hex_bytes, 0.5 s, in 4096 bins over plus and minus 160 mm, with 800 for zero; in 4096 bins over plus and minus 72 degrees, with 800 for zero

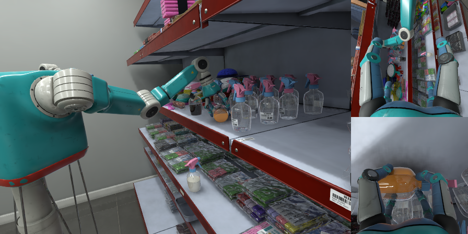R 180 186 912, 34 94 0, 78 -28 56, 63, tips 0 -51 123, 26 0 122, 0 25 123, -50 0 123. L -459 5 988, 85 36 -38, -51 42 -75, 126, tips 0 73 123, 73 0 123, 0 -73 123, -73 0 123. Camera 599, -2 22 98, 99 11 0

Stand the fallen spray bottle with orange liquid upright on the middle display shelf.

80B74869E7BF81482D9F380080080080780D8087E67FE7F980980D7F6800800800800800800000800800800800800800800800800800800800
